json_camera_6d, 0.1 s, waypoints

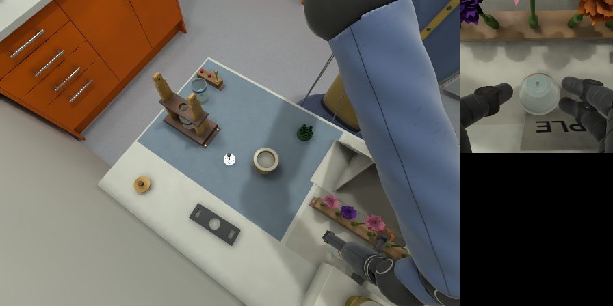R 340 290 646, 13 22 97, 78 58 -24, 61, tips 0 -42 169, 15 42 172, -15 42 172. Base. Camera 782, -4 -33 -94
{"arm": {"position": [0.340, 0.290, 0.646], "rotation": [0.617, -0.781, 0.096, 0.776, 0.584, -0.239], "gripper": 0.061, "thumb": [0.000, -0.042, 0.169], "index": [0.015, 0.042, 0.172], "middle": [-0.015, 0.042, 0.172]}, "base": [0.000, 0.000, 0.000]}

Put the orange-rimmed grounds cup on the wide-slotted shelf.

{"arm": {"position": [0.340, 0.292, 0.650], "rotation": [0.617, -0.781, 0.097, 0.776, 0.583, -0.240], "gripper": 0.058, "thumb": [0.000, -0.041, 0.166], "index": [0.015, 0.039, 0.166], "middle": [-0.015, 0.039, 0.166]}, "base": [0.000, 0.000, 0.000]}
